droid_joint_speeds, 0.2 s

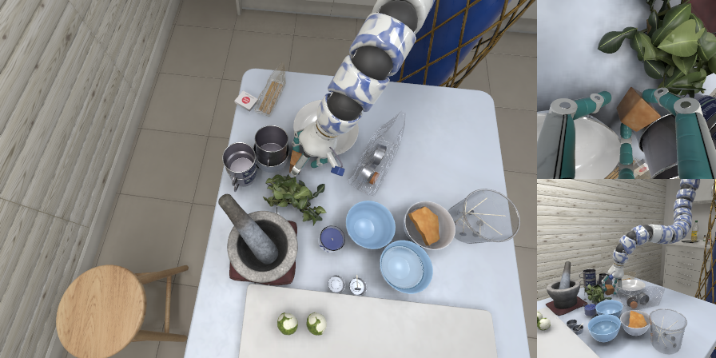R joints -16 6 -21 19 128 29 -111, 632 159 34, 27 -9 -96, 69 -67 26, 53, tips 0 -33 145, 31 16 146, -32 17 146. Torso joints 732. Camera 884 370 761, -19 -29 -94, -80 60 -2

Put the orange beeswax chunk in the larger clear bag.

[0.00, 0.00, 0.00, 0.00, 0.00, 0.00, 0.00, 0.75, 0.000, 0.005, 0.000, -0.006, -0.002, -0.001, 0.005, -0.002, -0.001, 0.000]
